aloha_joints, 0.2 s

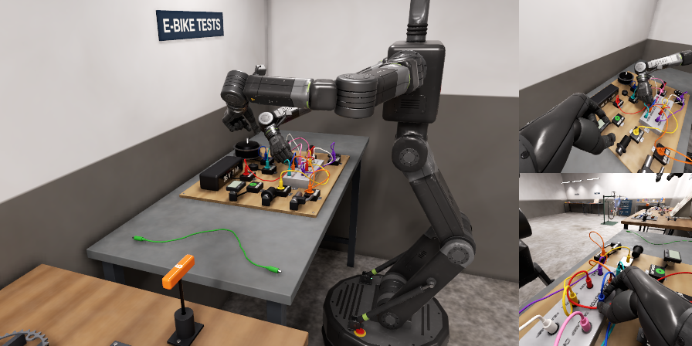R joints 66 -1 -90 30 128 -89 -66, 402 36 887, -61 -7 -79, -20 98 7, 0, tips 16 37 124, 16 58 125, 7 45 62, -10 43 56, -22 42 51. L joints 78 76 -76 77 133 -75 -24, 436 397 1114, -29 -50 -82, -86 51 0, 11, tips 15 -29 125, 15 -66 126, 6 -43 74, -10 -40 66, -22 -39 59. Torso joints 389. Base. Camera -28 1509 1421, 35 -87 -35, -93 -36 -2
[1.368, 1.333, -1.323, 1.348, 2.322, -1.302, -0.411, 0.11, 0.015, -0.029, 0.125, 0.015, -0.066, 0.126, 0.006, -0.043, 0.074, -0.010, -0.040, 0.066, -0.022, -0.039, 0.059, 1.144, -0.025, -1.565, 0.531, 2.233, -1.550, -1.151, 0.00, 0.016, 0.037, 0.124, 0.016, 0.058, 0.125, 0.007, 0.045, 0.062, -0.010, 0.043, 0.056, -0.022, 0.042, 0.051, 0.389, 0.000, 0.000, 0.000]

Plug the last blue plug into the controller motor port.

[1.368, 1.332, -1.323, 1.347, 2.321, -1.303, -0.411, 0.11, 0.015, -0.028, 0.125, 0.015, -0.065, 0.125, 0.006, -0.043, 0.074, -0.010, -0.040, 0.066, -0.021, -0.039, 0.059, 1.134, -0.030, -1.567, 0.514, 2.228, -1.549, -1.165, 0.00, 0.019, 0.067, 0.110, 0.022, 0.029, 0.110, 0.007, 0.045, 0.063, -0.011, 0.042, 0.056, -0.022, 0.042, 0.051, 0.389, 0.000, 0.000, 0.000]
